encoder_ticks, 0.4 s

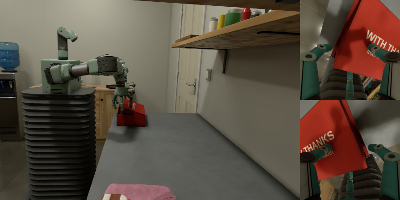R joints 104 33 -104 123 -114 86 34, 425 -95 115, 10 11 -99, -86 -49 -14, 101, tips 0 -59 147, 50 29 146, -50 29 147. L joints 102 37 -102 122 -116 88 25, 432 113 115, 10 -11 -99, 82 -55 15, 100, tips 0 58 147, 50 -29 147, -51 -29 146. Torso joints 306. Base. Camera 470 -1425 443, 10 98 -20, 99 -9 4
3233,2426,865,3445,748,3022,2436,101,0,-59,147,50,29,146,-50,29,147,3209,2464,893,3438,732,3054,2336,100,0,58,147,50,-29,147,-51,-29,146,306,0,0,2048

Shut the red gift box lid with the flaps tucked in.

3245,2380,849,3379,812,3074,2373,99,0,-56,147,50,30,146,-51,29,147,3225,2418,872,3377,786,3109,2280,99,0,55,147,50,-29,147,-51,-30,146,306,0,0,2048
